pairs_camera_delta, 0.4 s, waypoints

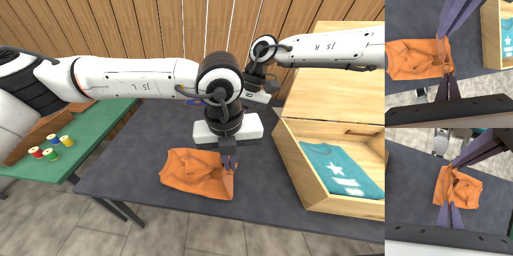R 125 19 458, -23 82 53, -97 -21 -9, 8. L 107 104 364, 26 68 69, 96 -12 -25, 4. Base. Head 0 42. Camera 1287, 0 -74 -67

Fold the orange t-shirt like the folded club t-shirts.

R: position x=+31 y=+6 z=-7 rotation rx=+0.1 ry=+2.7 rz=+1.9 grip=+1 | L: position x=+22 y=+5 z=-6 rotation rx=+0.0 ry=+2.9 rz=+2.0 grip=-2 | base forward=+0 left=+0 turn_left=+3.2 | head pan=+0.1 tilt=+0.0
